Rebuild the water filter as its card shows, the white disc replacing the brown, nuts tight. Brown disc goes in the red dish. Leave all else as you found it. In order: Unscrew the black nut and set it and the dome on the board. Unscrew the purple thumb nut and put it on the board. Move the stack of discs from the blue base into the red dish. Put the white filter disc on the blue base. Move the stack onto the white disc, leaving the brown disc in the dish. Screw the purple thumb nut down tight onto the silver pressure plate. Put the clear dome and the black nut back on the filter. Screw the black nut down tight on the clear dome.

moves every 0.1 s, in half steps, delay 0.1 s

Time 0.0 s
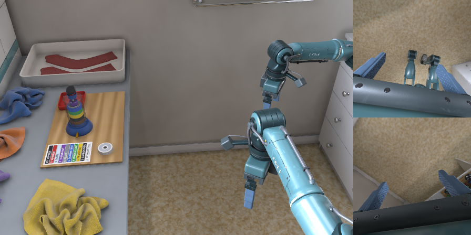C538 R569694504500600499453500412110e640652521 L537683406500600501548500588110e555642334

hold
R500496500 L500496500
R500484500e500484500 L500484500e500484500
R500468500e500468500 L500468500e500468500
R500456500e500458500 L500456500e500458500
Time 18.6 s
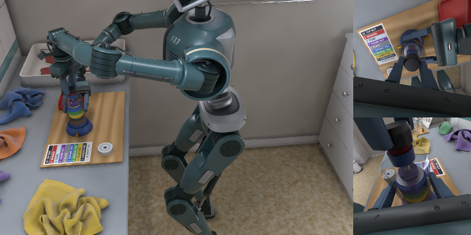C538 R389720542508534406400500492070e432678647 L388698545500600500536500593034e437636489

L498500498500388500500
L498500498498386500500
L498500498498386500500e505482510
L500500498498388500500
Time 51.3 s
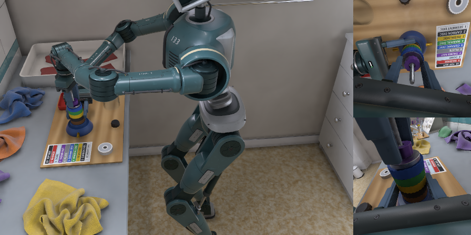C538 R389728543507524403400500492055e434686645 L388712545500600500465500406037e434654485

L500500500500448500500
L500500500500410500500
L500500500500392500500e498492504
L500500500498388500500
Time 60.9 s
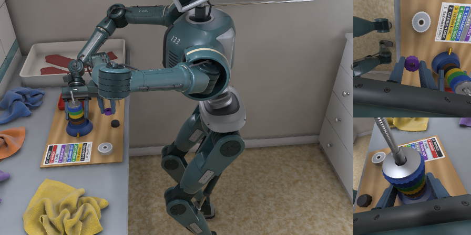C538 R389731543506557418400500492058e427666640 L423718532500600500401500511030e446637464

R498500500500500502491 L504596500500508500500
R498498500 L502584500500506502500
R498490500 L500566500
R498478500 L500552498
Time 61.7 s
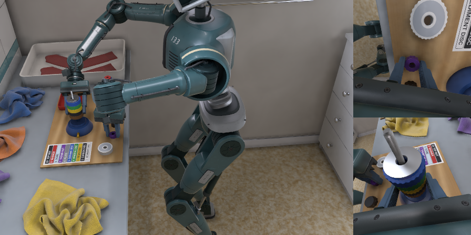C538 R389723543506558419400500492055e427661641 L424744531500600500401500517030e441653468

R498412500
R498410500
R498410500e510440505
R498414500 L500496500
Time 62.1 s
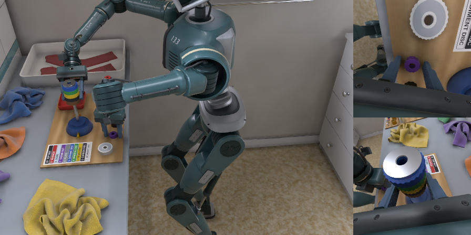C538 R389705543506558419400500492055e428650644 L424744531500600500401500517047e441653468

R500428500 L500482500504500500500
R497444506 L500466500506500498500
R492466521 L500454496508500497500
R487482535 L499448490512500499532
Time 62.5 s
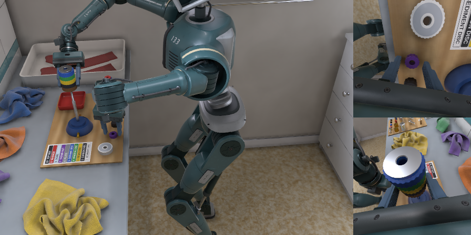C538 R388691544506558419400500492055e431641645 L424740531501600503401500517047e442651466

R478492554 L498458482522496498500
R472498569 L496474476532492495500
R469502581e513512535 L497490468536490493500
R467500585e515508533 L495494462536490495500
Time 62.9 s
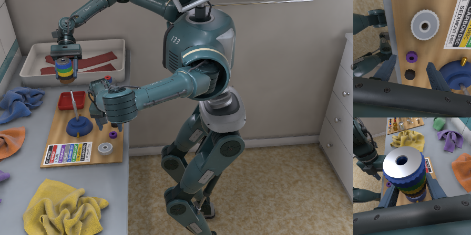C538 R383690557506557418400500492055e433642650 L423732527502598520401500513070e450650454

R467504587e512512529 L494496458536490495500
R467512585500500498500 L494496456536490497500
R469528579 L494496456536490497500
R473542566 L494496456536490499500
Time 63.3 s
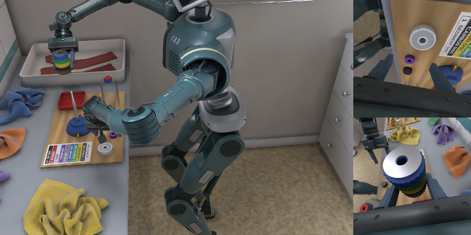C538 R376692575507557418400500492055e436645657 L422731518503589545400500506079e465657440

R482562552 L494498458536490499500
R487578535 L494502458536490499500
R492588519e491540491 L495508460536490501500
R497588506 L497512462534490501500
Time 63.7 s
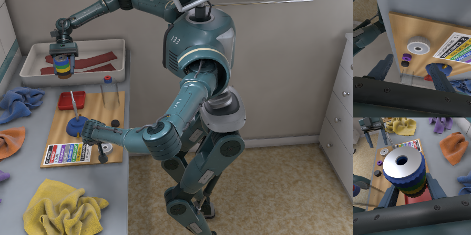C538 R372706585507557418400500492055e435653659 L421731509499574567400500499079e478663432

R500580502 L499514468532490501500
R502568500 L500514474526492502500
R500548500 L501510486516496501500
R500532500 L500504496
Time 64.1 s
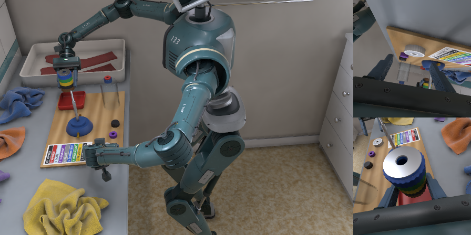C538 R372722585507557418400500492055e434662656 L421734502494558581400500492079e486669430

R500514502
hold
R500498500
hold
R500500500 L500502502
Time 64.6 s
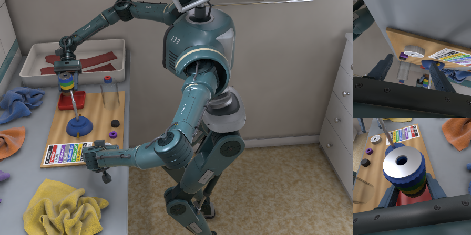C538 R372725585506557418400500492055e433665655 L421734502494557582400500492079e486669430

R500512500 L499508510
R500526500 L498516522e484500505
R500544500 L495526535
R500554500 L492532543
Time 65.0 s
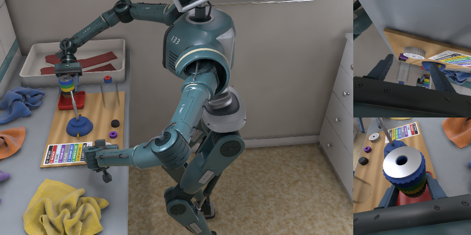C538 R372729585506557418400500492055e433666654 L421736505494557582400500492079e484670431

R502552500 L495530539
R502540500 L496520526498498502492
R500528500 L497512514
R500520500 L499506506500500500492
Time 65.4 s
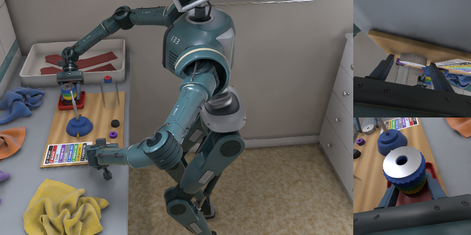C538 R372739585506557418400500492055e432673651 L419742512493558581400500492071e478673433

R500510500 L500502502500500500492
R502506500502500500510 L500500500500500500492
R502506500502500500507 L500500500500500500492
L498500500500500500492
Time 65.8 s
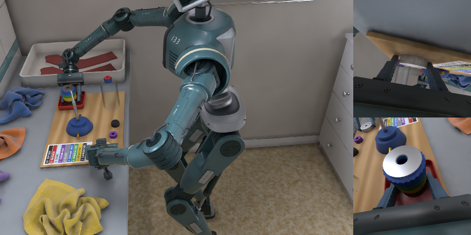C538 R372741585506558418400500492062e432675650 L419742513493558581400500492056e478673434

R500500500 L500498500500500500492
L500496500
L500486500500500500492
L500470500
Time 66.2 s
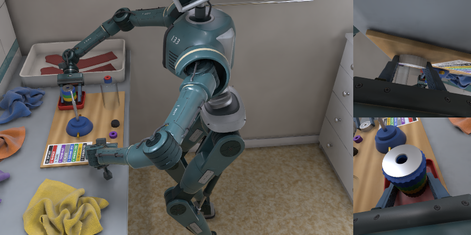C538 R372741585506558418400500492062e432675650 L419742513493558581400500492055e478673434

R500490500 L496448504
R500482500 L491432509
R498476502 L483418517
R500478504500500500492 L474412524e484466503
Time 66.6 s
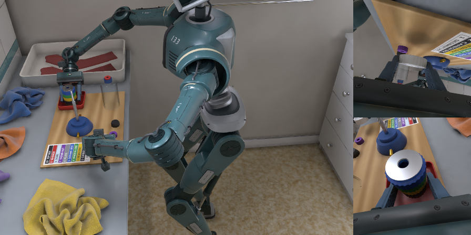C538 R372739585506558418400500492062e432674651 L418730514493558581400500492055e479669432

R500486502 L466410531e475464508
R500496498500500500492 L465410535e469466513
L465410535
R500498498498500500492 L465412535
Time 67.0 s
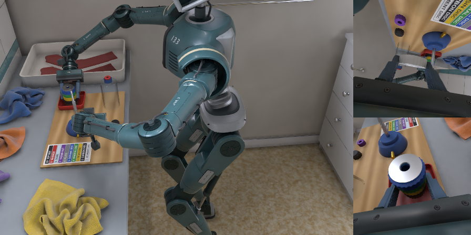C538 R372736585506558419400500492055e433672652 L411711521493558581400500492055e475662434

L467418533
R500500500500500500500 L470428529
L476446520
L485464515
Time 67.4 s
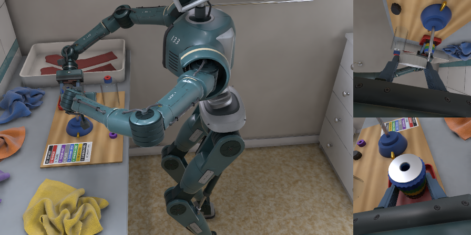C538 R372736585506557418400500492055e433672652 L404694527494558581400500492055e468656437

L493482507
L498492502
hold
hold
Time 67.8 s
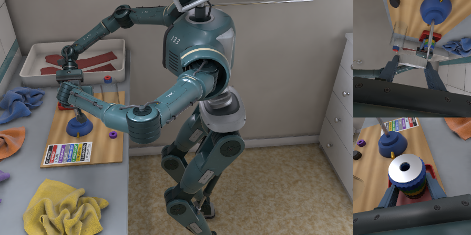C538 R372736585506558418400500492055e432672652 L403691529493558582400500492055e466654439

L495502508
L486502519
L473500532e464492527
L463500541e459488534
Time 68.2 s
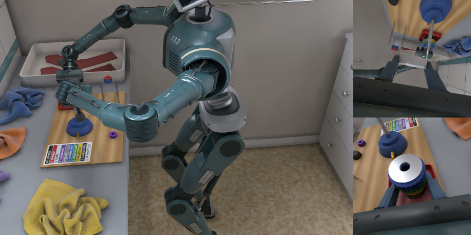C538 R372736585506558418400500492055e432672652 L401691531494557582400500492055e465654440

L458500552
L457500556
L460500550
L467504537
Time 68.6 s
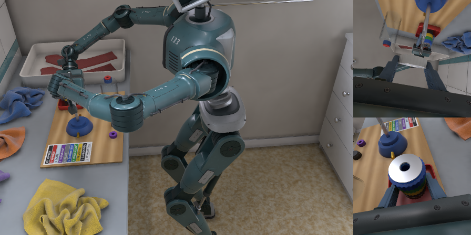C538 R372736585506558418400500492055e432672652 L392691542494558582400500492055e455653449

L480510524
L491516513
L496520504
L500522500
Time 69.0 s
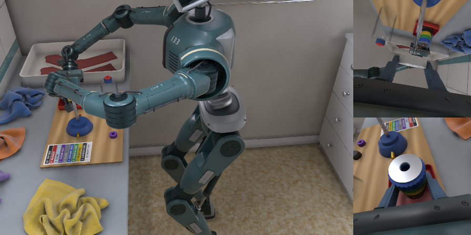C538 R372736585506558418400500492055e432672652 L388694547493557582400500492055e450654454

L500520498
L502520498
L500512500
hold
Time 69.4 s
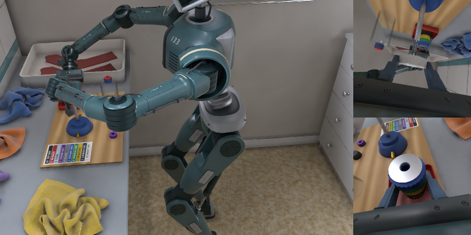C538 R372736585506558418400500492055e432672652 L388698547493557582400500492055e449657454

hold
hold
L502516500
L502534500
L500548500
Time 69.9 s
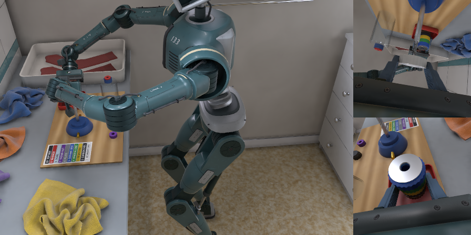C538 R372736585506558418400500492055e432672652 L388699547493557582400500492055e449658455

R500496500e498492498 L500554500e497524506
R500488500 L500560500e497528506
R500478500 L500564500e499534506
R500466502 L502576500e495538510
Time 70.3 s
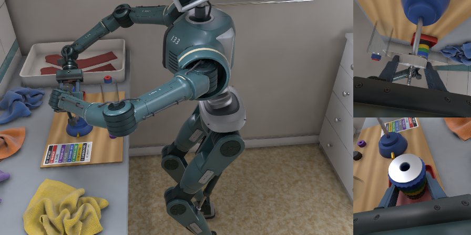C538 R372735585506557418400500492055e432671652 L388710547493557582400500492055e448663455

R500452502 L502582500
R500436502 L502574500
R498420500 L500558498
R500412500 L500540500
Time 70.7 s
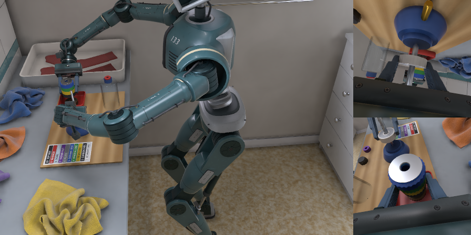C538 R372726585506558419400500493055e433665655 L388726547493557582400500492055e448672458

R500408498e509446513 L500526500
R503406492e509442509 L500512500
R507408483 L500504500500500500521
R512420471
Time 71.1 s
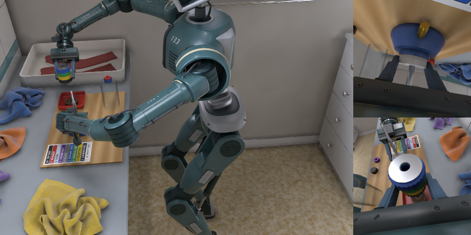C538 R372707585506558418400500492055e435654658 L388732547493557582400500492055e448676459

R516434454
R525450438 L500500500
R530466425498500500500 L502498498
R531482419e492476477 L501490488
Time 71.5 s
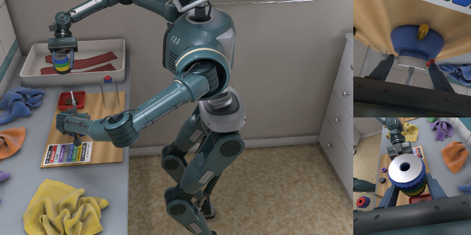C538 R376693576506558419400500492055e436646658 L388733547493557582400500492076e448676459

R531494417 L502480474
R533498417 L502470458
R531500419 L504464448
R528498429 L504466453
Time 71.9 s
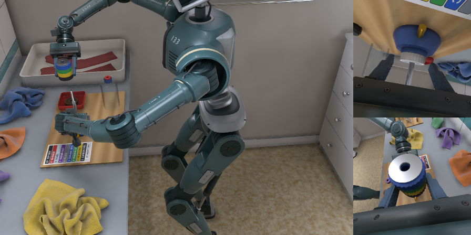C538 R383691558507557418400500492055e433642652 L389729542493557582400500492076e450674455

R523498442 L503476466
R517498458 L502488482
R512498473
R505498486 L500500500
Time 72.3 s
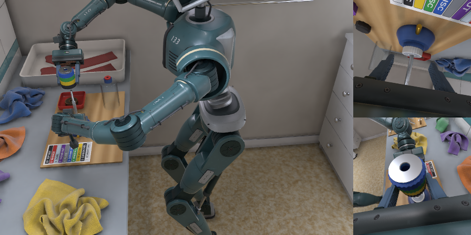C538 R388691545507558418400500492055e431641646 L389724534493557582400500492076e454671451

R502498496
hold
hold
R502506502 L514500495496500500500
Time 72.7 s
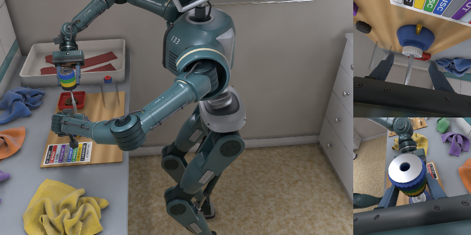C538 R389691544507557418400500492055e431640645 L389724534493557582400500492076e454671451

R504516502 L531498489490500499500e514474481
R504522502 L555498483482500498500e522456472
R502522502 L571498480476500498500e526446470
R502520500 L573502484476500498500
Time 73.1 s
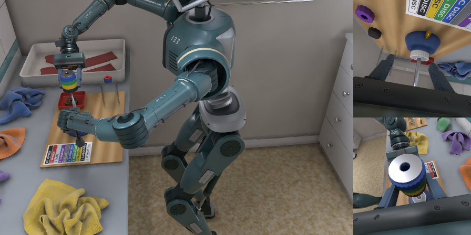C538 R389694544506557418400500492055e431642645 L398724532494565576400500492076e456667447

R500518500 L563504491476502498492
L548506496472506498500
L536508497468510497500
L530508499466512497492
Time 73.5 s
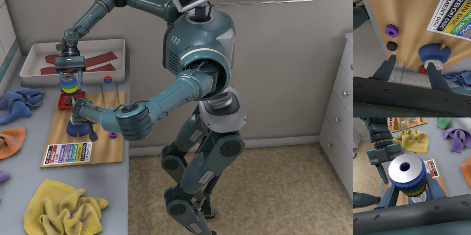C538 R389697544506557418400500492055e430644645 L410725530496579562400500494068e460656444

R500500500 L528508500466512499500
L526508500466512501494
L526510502466512501500e469452543
L526510504466512501500
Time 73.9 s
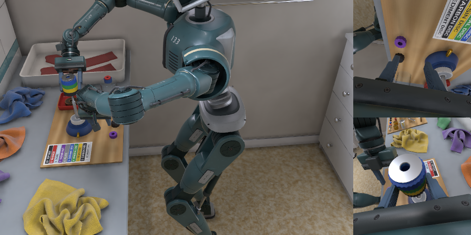C538 R389697544506557418400500492055e430644645 L415727530501591540400500503054e455647450

L526510504466512501500
L524510504466512503500
L522508504466512505500
L522506504468512505500
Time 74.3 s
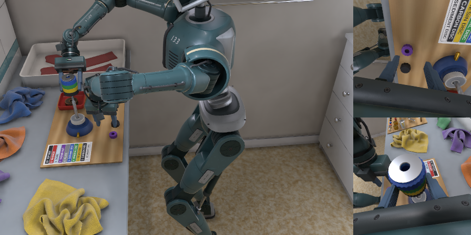C538 R389697544506557418400500492055e430644645 L421729531502599516401500512054e448639461

L518506504472510504500
L512504503482506502500
hold
hold
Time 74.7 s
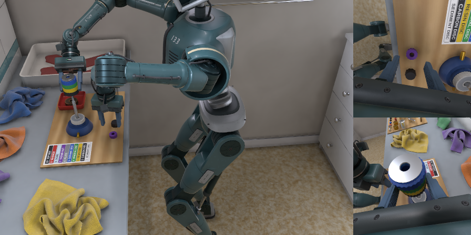C538 R389697544506557418400500492055e430644645 L424730531500600499402500517054e443634472

hold
R500508500 L500514500
R500520500 L500530500e491512511
R500536500 L502546500e487528509
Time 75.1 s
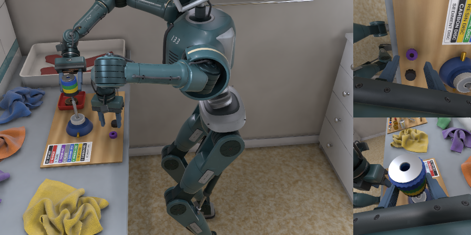C538 R389698544506557418400500492055e430644645 L424732531500600500401500517054e443634472

R500544500 L502554500e486550497
R502546500 L500548502e489560489
R500542500 L500534500500500500492e495550486
R500546502 L500518500e499530488
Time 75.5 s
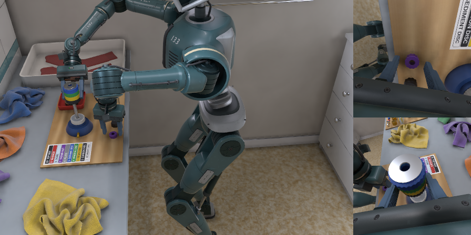C538 R389708544507557418400500492055e429650644 L424742531500600500402500517053e440643472

R500554502 L500508500500500500492e500510496
R502562500 L500504500500500500492
R500560500e495536490 L500502500500500500492
R500550500e495528488 L500500500500500500492
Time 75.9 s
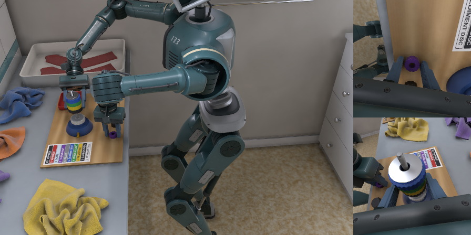C538 R389720544506557418400500492055e428657643 L424744531500600500402500517034e440647471

R500536500 L500496500500500500492
R502526502 L500484500
R500518502 L500466502
R500510502 L500442500500498500492
